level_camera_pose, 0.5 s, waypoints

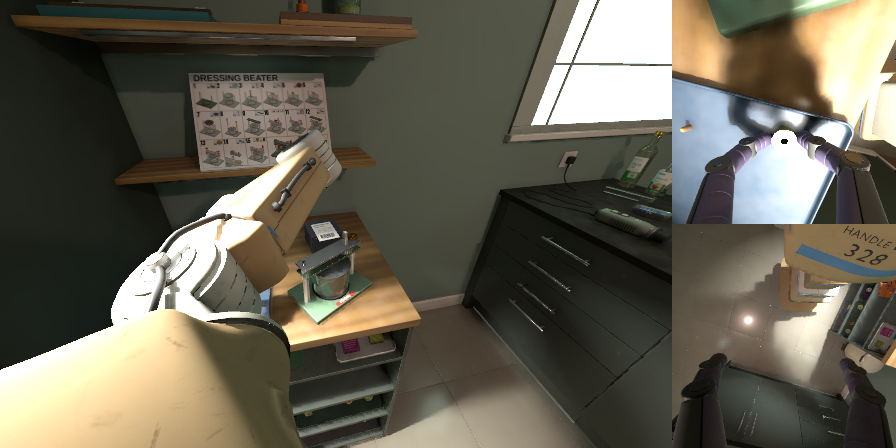R 309 143 -152, 0 100 0, -49 0 87, 126, tips 0 -74 146, 0 74 147. L -215 547 426, 1 100 0, 49 0 -87, 28, tips 0 23 146, 0 -22 147. Base. Head 61 31. Camera 568, 0 52 86, 100 0 0
R577536212500600500451500587126t500500500i500500500 L446637356501600500549500413028t500500500i500500500 B500500500 E500500

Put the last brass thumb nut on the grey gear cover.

L446637356501600500549500413009t500486495i500520492 E500499
